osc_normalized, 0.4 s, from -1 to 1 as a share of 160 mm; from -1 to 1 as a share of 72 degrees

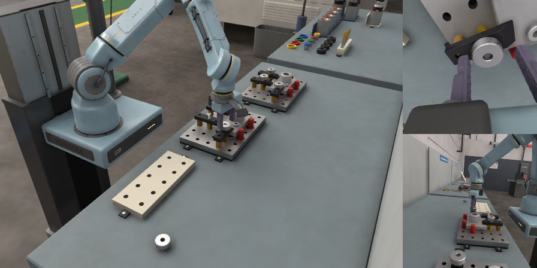R 468 137 101, 0 0 -100, 20 98 0, 50. Base. Camera 871 -672 667, -42 72 -56, 86 51 0

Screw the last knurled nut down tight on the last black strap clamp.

[0.063, -0.348, 0.169, 0.000, -0.001, 0.358, -0.40, 0.000, 0.000, 0.000]
